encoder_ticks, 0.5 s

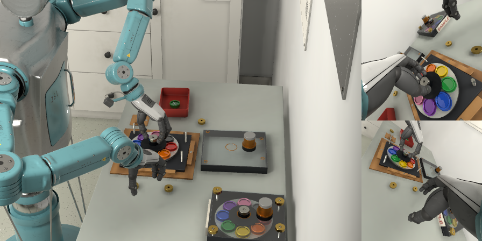R joints 81 74 -82 120 88 -48 -11, 445 -247 93, 0 0 -100, 58 81 0, 70, tips 15 4 125, 24 89 126, 6 89 125. L joints 122 5 -129 122 49 -60 123, 425 0 67, 0 -1 -100, -98 22 0, 30, tips 15 -24 124, 24 -69 125, 7 -70 126. Torso joints 268. Base. Camera 690 -1465 1150, -10 82 -57, 99 12 -1
2974,2887,1120,3412,3053,1497,1921,70,15,4,125,24,89,126,6,89,125,3439,2102,582,3436,2606,1363,3442,30,15,-24,124,24,-69,125,7,-70,126,268,0,0,2048

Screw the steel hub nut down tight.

2974,2886,1120,3412,3051,1498,1923,70,15,4,125,24,89,126,6,90,125,3201,2024,816,3211,2837,868,3742,21,15,-30,124,24,-64,125,7,-63,126,268,0,0,2048
